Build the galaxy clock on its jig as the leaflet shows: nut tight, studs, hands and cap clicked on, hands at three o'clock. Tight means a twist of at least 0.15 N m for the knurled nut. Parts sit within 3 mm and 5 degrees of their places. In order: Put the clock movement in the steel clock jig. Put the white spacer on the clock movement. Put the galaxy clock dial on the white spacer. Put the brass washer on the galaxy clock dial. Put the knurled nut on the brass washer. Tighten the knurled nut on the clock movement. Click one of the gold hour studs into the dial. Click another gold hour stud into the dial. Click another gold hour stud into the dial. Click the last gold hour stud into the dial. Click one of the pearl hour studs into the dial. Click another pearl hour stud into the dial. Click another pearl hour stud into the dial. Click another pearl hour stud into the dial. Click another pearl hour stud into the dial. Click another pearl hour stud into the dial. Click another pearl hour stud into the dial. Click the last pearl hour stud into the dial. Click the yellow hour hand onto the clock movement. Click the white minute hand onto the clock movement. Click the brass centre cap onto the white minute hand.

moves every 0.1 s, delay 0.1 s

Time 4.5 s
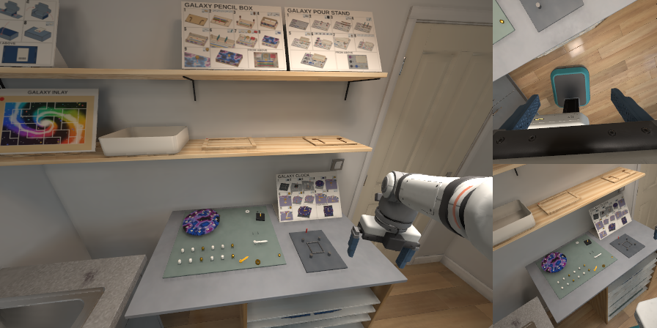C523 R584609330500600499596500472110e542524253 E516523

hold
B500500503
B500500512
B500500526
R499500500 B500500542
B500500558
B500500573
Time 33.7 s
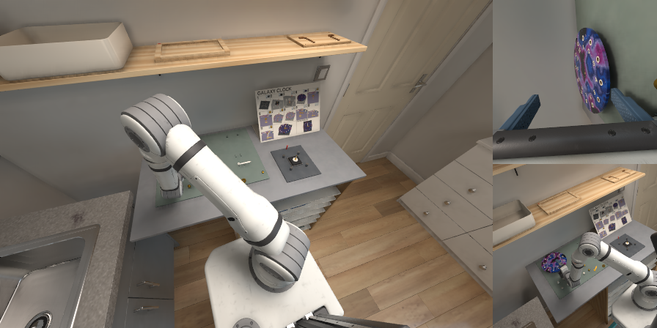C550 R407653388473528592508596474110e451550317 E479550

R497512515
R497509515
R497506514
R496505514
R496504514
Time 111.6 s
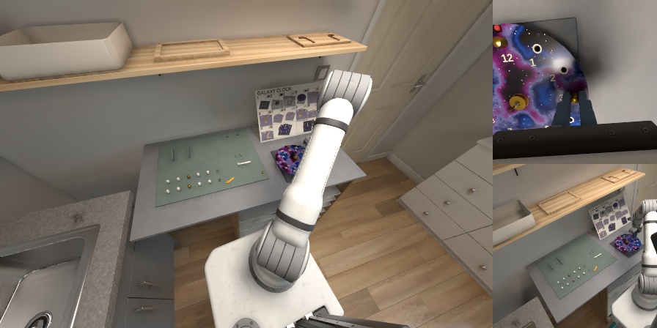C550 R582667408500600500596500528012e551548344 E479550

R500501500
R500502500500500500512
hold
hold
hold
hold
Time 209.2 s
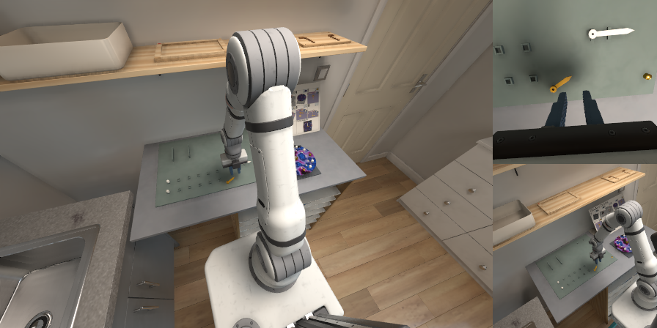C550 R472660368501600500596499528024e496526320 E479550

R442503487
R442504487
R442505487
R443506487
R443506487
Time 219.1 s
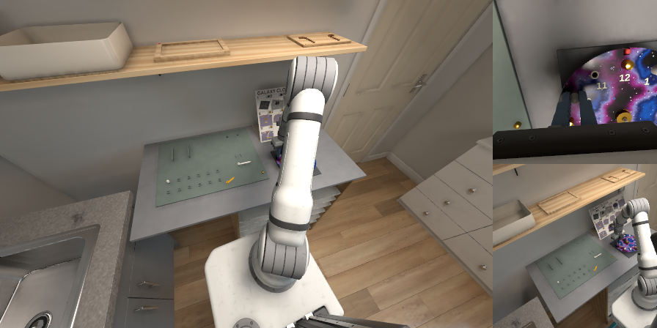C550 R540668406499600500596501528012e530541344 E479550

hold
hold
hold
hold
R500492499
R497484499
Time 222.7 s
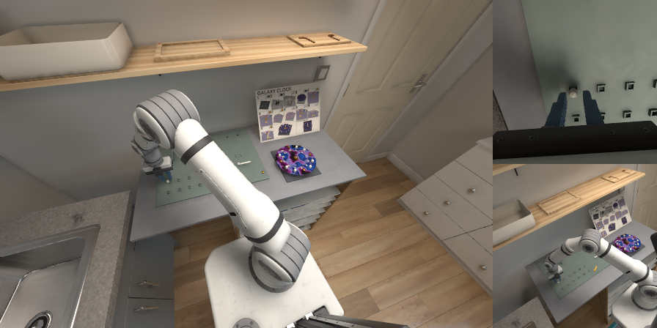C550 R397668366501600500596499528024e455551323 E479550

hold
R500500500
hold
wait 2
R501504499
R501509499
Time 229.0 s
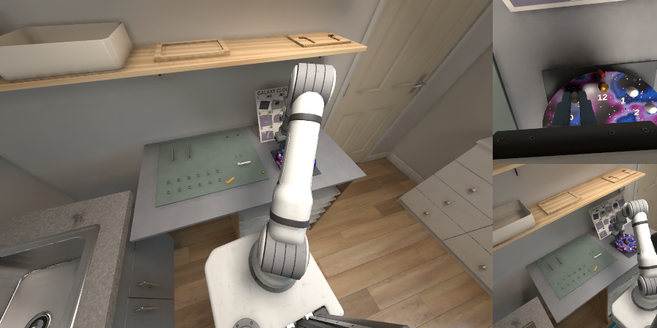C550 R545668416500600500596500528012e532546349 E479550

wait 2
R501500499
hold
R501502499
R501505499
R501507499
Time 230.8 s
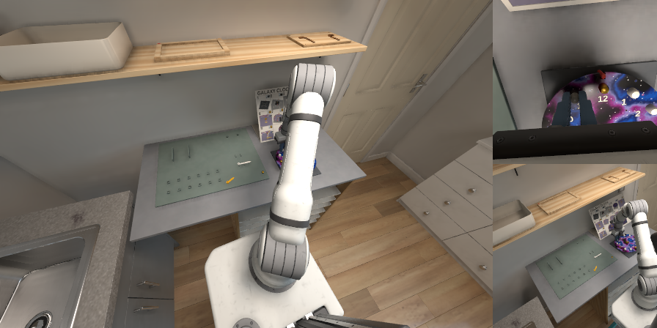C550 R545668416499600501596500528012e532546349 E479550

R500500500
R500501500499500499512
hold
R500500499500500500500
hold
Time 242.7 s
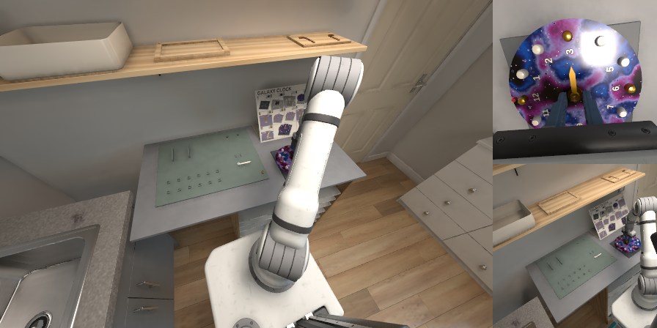C550 R561663401500600500526500403024e539539339 E479550

R474481498
R458490497
R447498496500499500500
R442503495
R441504496
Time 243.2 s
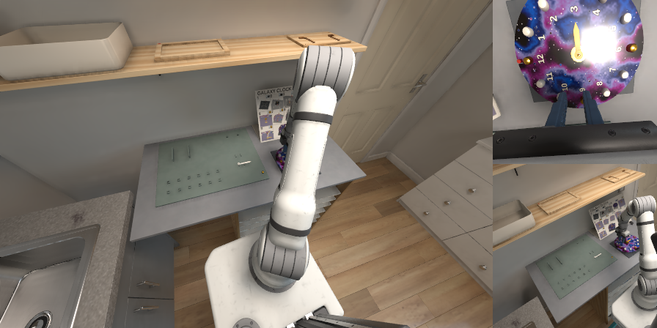C550 R537659399501600500526500404024e528534335 E479550

R441506495
R441508495500499501500
R441510495
R442511496
R443512496
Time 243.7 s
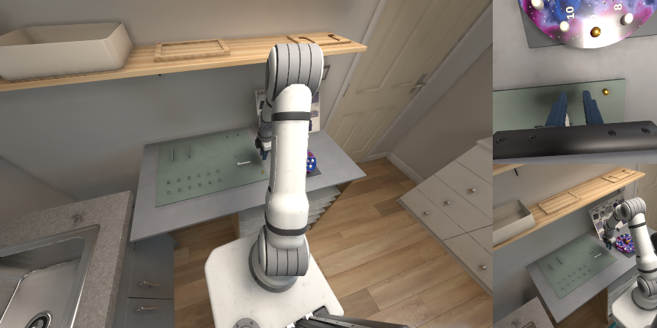C550 R507663397501600500527500404024e514534336 E479550

R445513495
R450513495500499501500
R458511496
R468508498
R478505499
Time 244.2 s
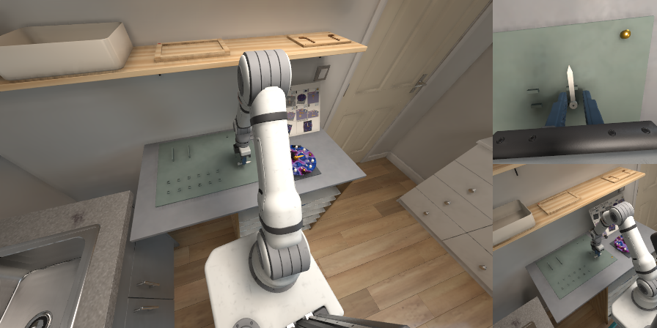C550 R487669395500600500528499404024e502537339 E479550

R488502499
hold
hold
hold
hold
R500503499
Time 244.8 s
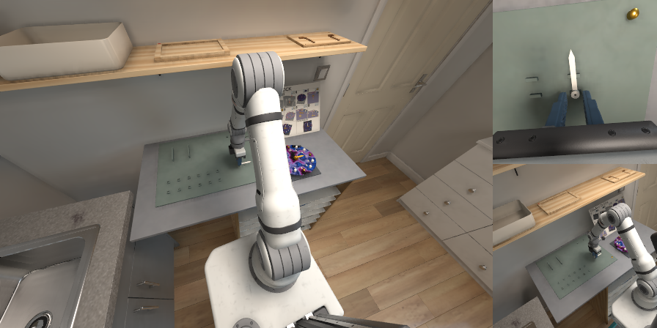C550 R484669395500600500528500404024e500538339 E479550

R500507499
R499509499
R499508500
R500504500
hold
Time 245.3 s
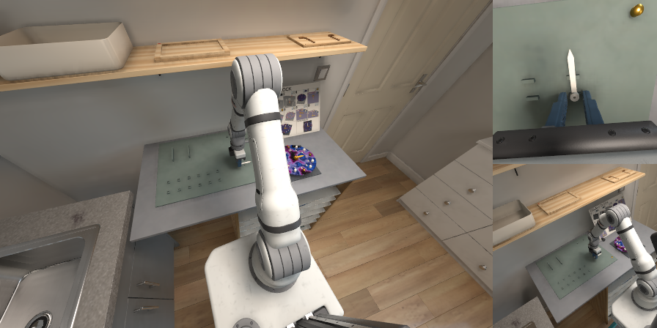C550 R484673394500600500528500404024e499540341 E479550

hold
R500500500500500500476
hold
hold
hold
hold
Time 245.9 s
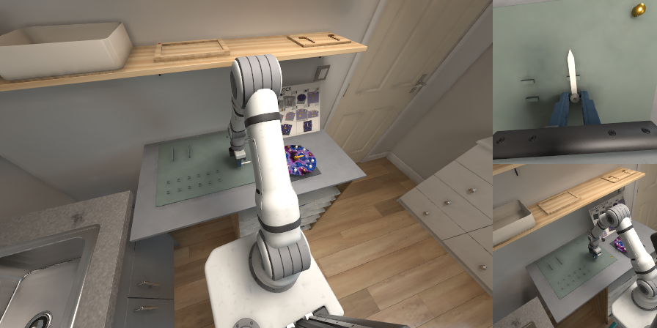C550 R484673394500600500528500404014e499540341 E479550

hold
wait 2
R501492500500499500500
R505484500500497500500
R518482501501490500500
R533485502500482500500
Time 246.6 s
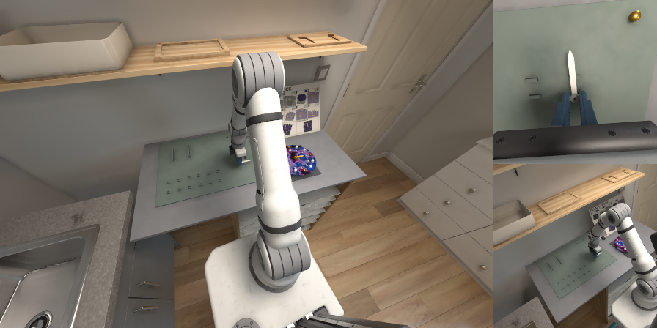C550 R489667395500600500537500407013e502537339 E479550

R546486504500475500500
R553486505500470499500
R556486505500468499500
R557487504500467499500
R557489505500466499500
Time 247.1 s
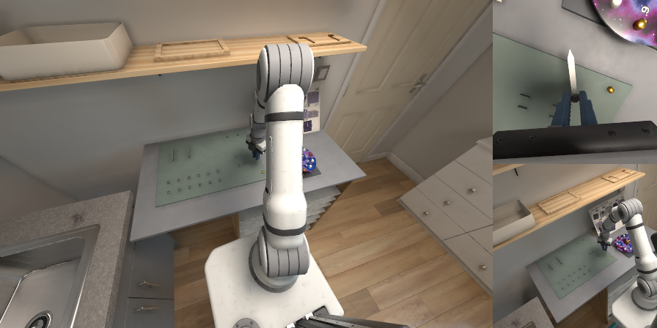C550 R515660397499600500579501439013e515533335 E479550

R558490505500466498500
R558492505500465498500
R558493505500465499500
R557495505500465499500
R556496505500466499500
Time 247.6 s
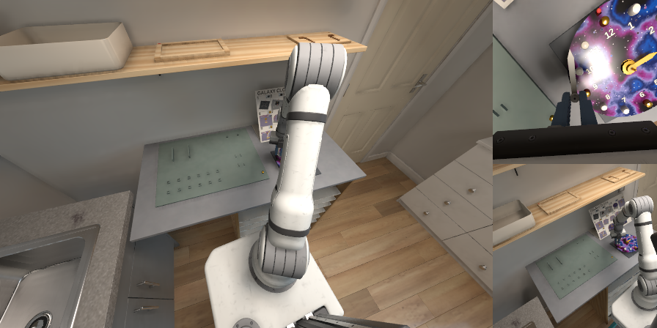C550 R544657400500600500600500496013e529533335 E479550

R550497504500469499500
R542498503500475499500
R529503502500484499500
R519507502500492499500
R509506501
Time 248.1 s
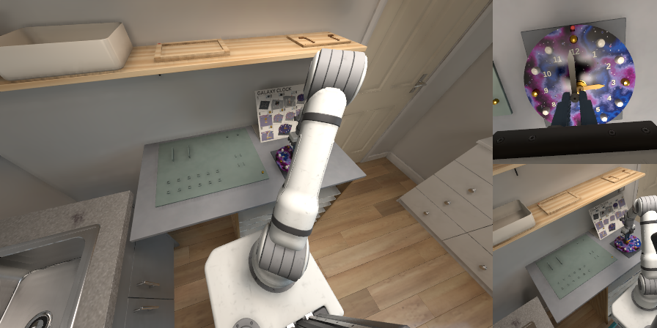C550 R560658401500600500596500527013e538537336 E479550

hold
R500499500
hold
hold
R500503500500499500500
R500506499
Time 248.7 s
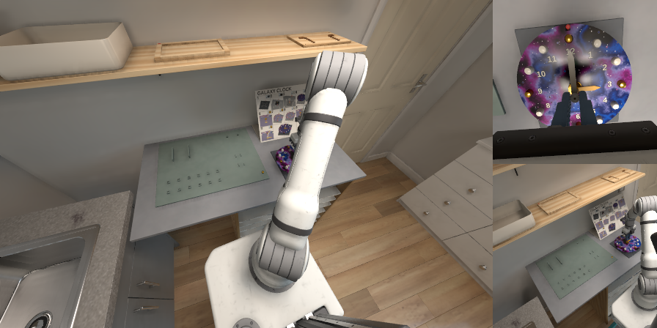C550 R561658402500600500596500527013e539537337 E479550

R500507499
R500506499
R500506500
R500507500
R500507500
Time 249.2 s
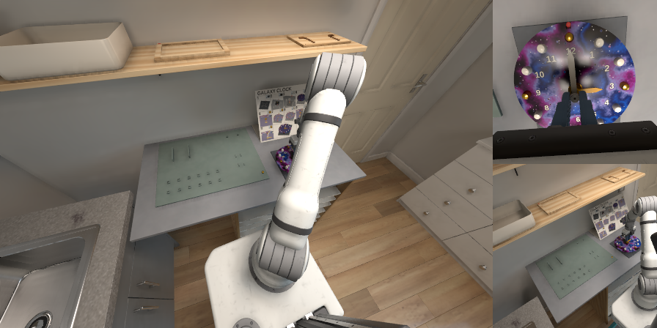C550 R561662402500600500596500528013e539539339 E479550

R500506500
hold
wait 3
R500501500
R500503500
R500505500
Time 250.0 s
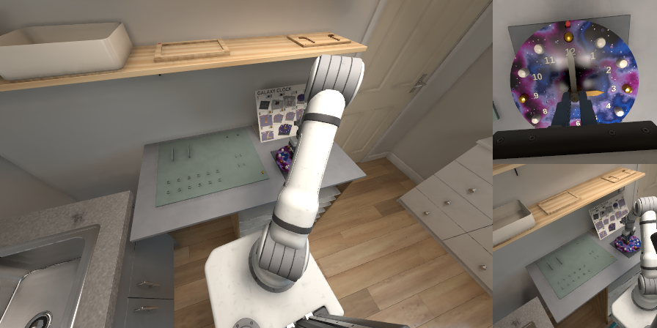C550 R561664402500600500596500528013e540539340 E479550

R500507500
R500509500
hold
R500509500
hold
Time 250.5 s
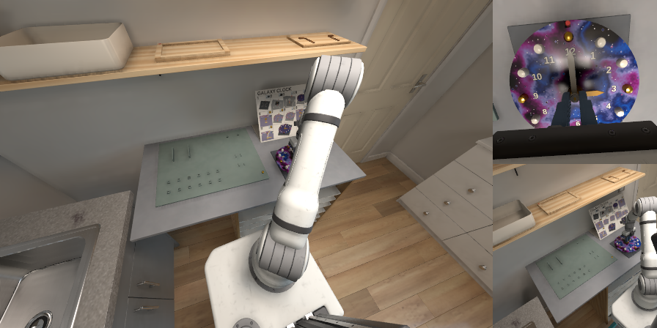C550 R561664402500600500596500528013e540540340 E479550

hold
R500506500
R500503500
R500500500
R500498500
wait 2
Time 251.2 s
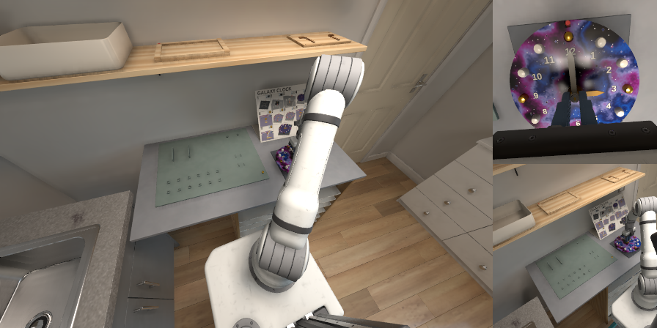C550 R561664401500600500596500528013e540539339 E479550

R500498500
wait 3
R500500500
R500501500500500500511
hold
hold
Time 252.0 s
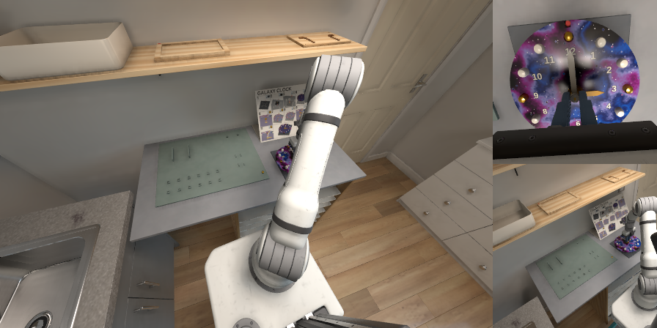C550 R561664401500600500596500528013e540539339 E479550

hold
hold
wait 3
R500492500
R499484499
R490480495
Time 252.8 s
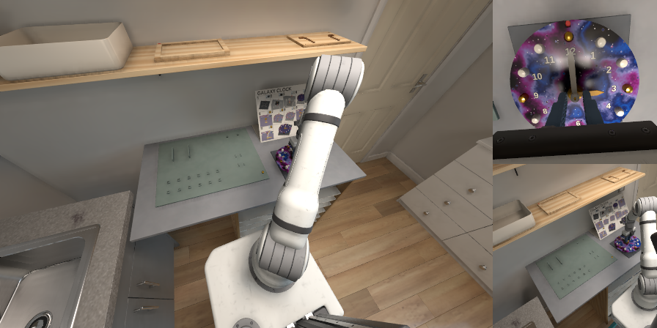C550 R561662401500600500596500528024e539538338 E479550

R479483490
R465493485
R455504481
R450513479
R449515478
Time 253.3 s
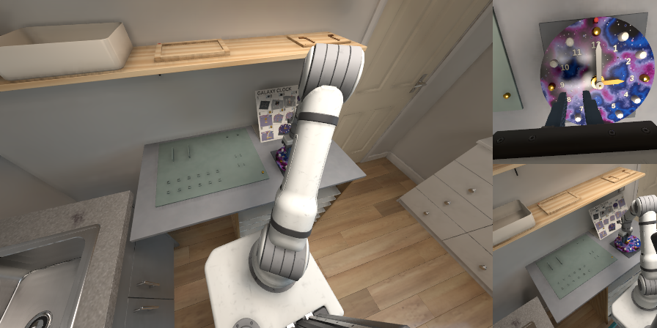C550 R543659394501600500596499528024e530532332 E479550

R450517478
R453518479500500501500
R459517482
R465515485
R474511489
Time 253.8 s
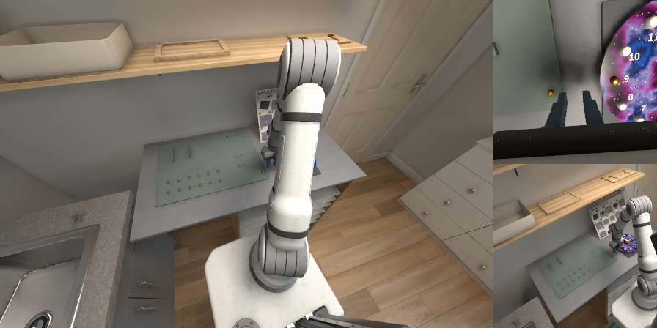C550 R523667384500600500596500528024e519531333 E479550

R482508492
R491504496
R496501499
hold
hold
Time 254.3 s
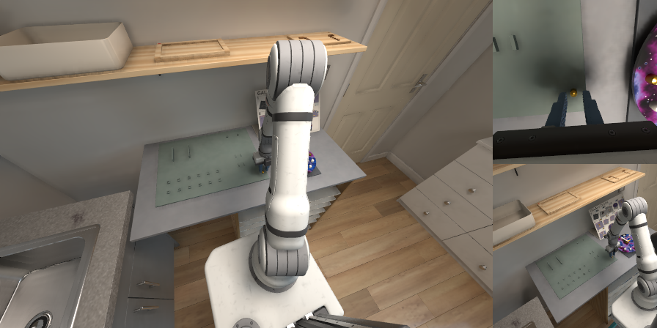C550 R516670382500600500596500528024e517532333 E479550

hold
R500505500
R499509500
R499512500
R499511500
hold
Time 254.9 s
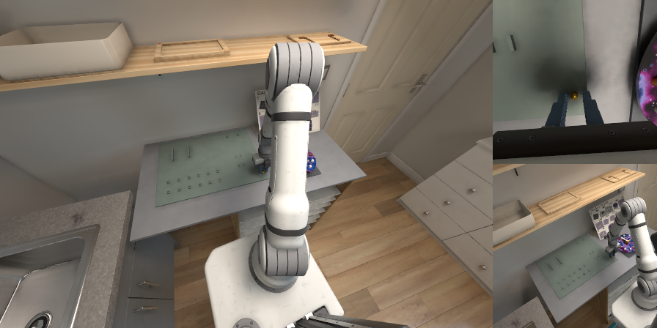C550 R516673381500600500596500528024e517534337 E479550

R500502499
hold
R500500500500500500476
hold
R500500500
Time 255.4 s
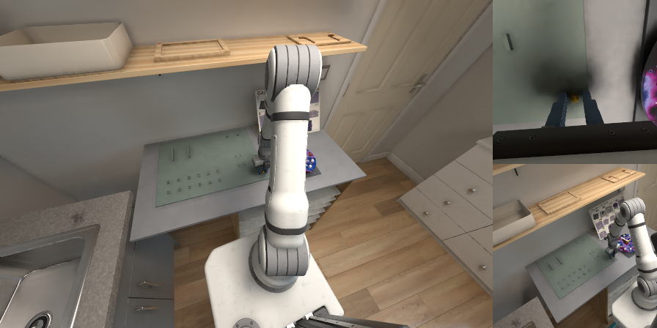C550 R516674382500600500596500528024e517534337 E479550

hold
hold
hold
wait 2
R501492500
R503484501
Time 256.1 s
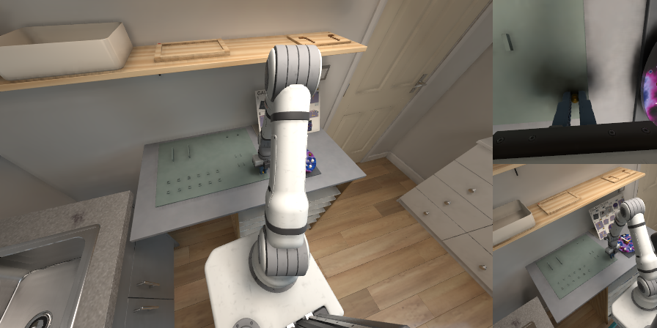C550 R516674381500600500596500528011e517534336 E479550

R513480505
R525480511
R537481516
R544481519
R548483520
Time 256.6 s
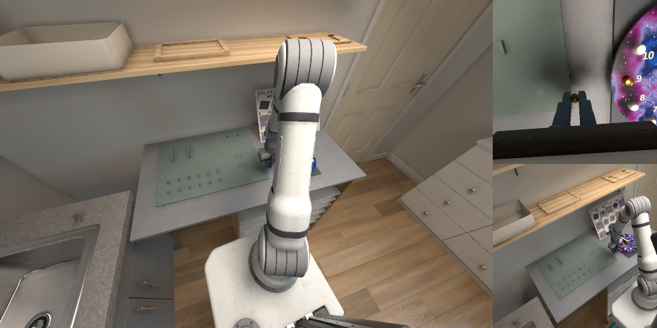C550 R527665386499600500596501528011e524531332 E479550

R550485521
R550487521
R548488521
R543491518
R536494516
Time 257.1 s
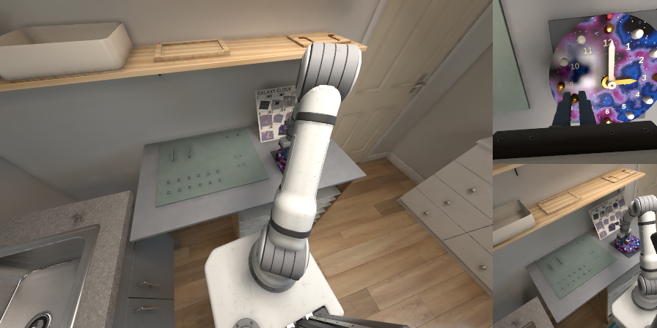C550 R554657398499600500596501528011e535534334 E479550

R525500511
R516505507
R508505503
hold
hold
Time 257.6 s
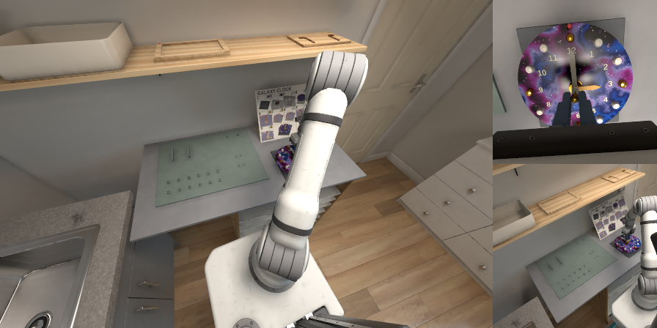C550 R561658401500600500596500528011e539537337 E479550

hold
hold
R500503500
R500506500
R500507500
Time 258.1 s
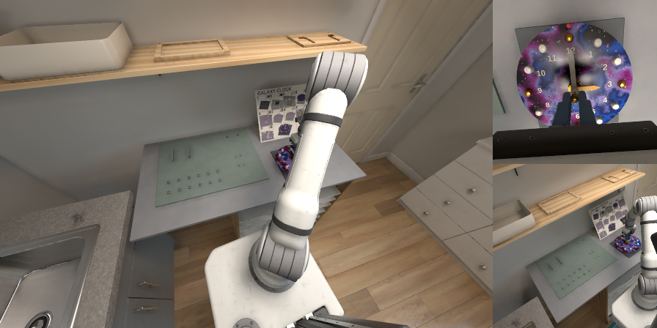C550 R561660402500600500596500528011e539537337 E479550

R500506500
R499505500
R499505500
R500503500
hold
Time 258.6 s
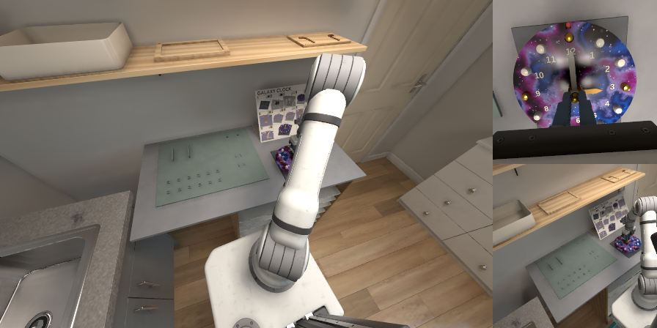C550 R561662402500600500596500528011e539539339 E479550

hold
R500500500
R500501500
R500503500
R500504500
R500506500
R500507500
hold
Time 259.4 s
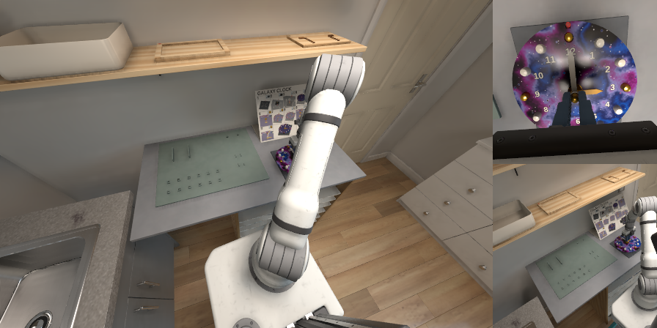C550 R561662402500600500596500528011e540539339 E479550

hold
R500502500
R500498500
R500497500
hold
hold
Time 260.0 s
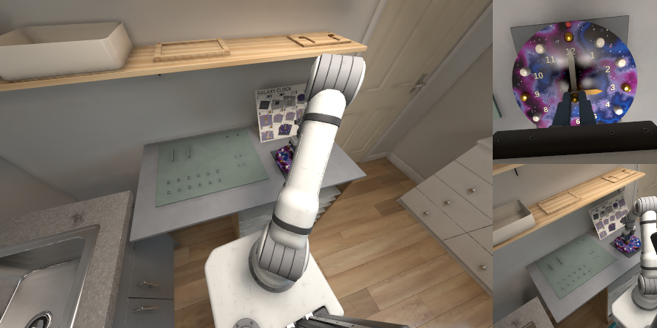C550 R561662401500600500596500528011e539539339 E479550

hold
R500500500
R500501500500500500513
hold
hold
hold
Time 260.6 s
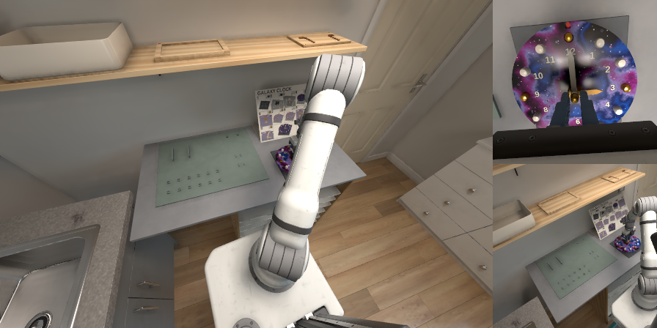C550 R561662402500600500596500528024e539539339 E479550

hold
hold
R500492500
R500484499500500500508
R500473498
R501466495500500500540
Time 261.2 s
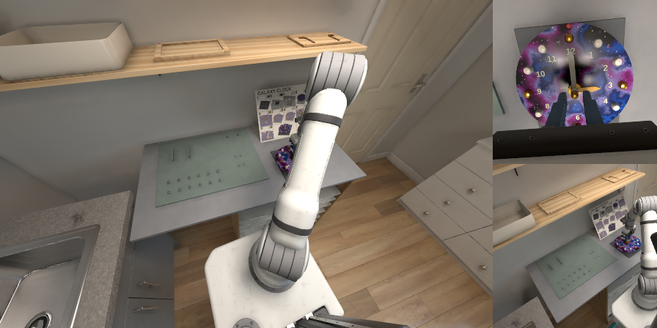C550 R561655401500600500596500528033e538536336 E479550

R504459489500500500539
R506458481500500500540
R506461479500500500540
R505467481500500500540
R504476486499500500540
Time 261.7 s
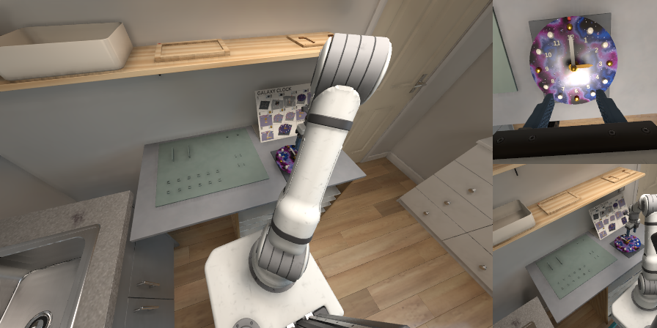C550 R564635393500600501596500528078e535526321 E479550

R503483490499500500537
R501491494
hold
hold
hold
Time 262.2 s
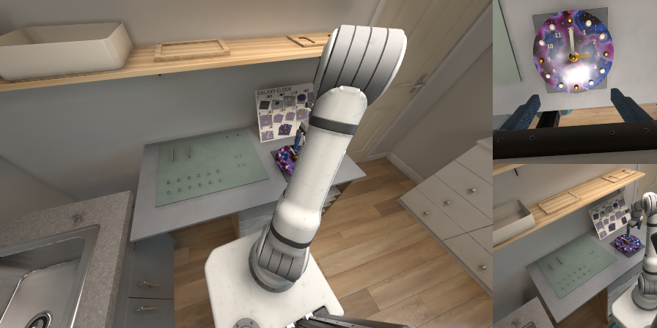C550 R564632390500600500596500528110e534524318 E479550

hold
hold
hold
hold
hold
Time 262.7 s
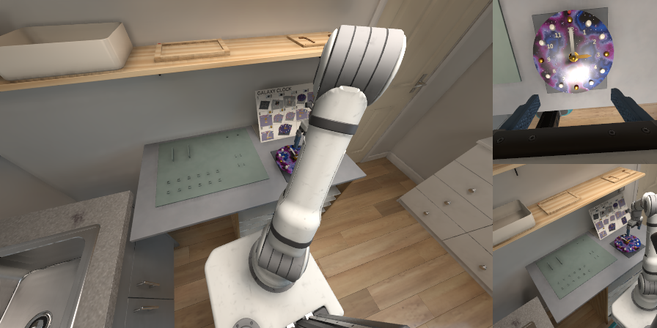C550 R564632390500600500596500528110e534524318 E479550

hold
hold
hold
hold
hold
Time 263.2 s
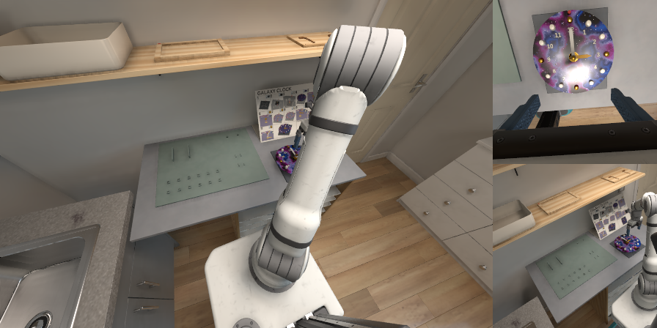C550 R564632391500600500596500528110e534524318 E479550

done
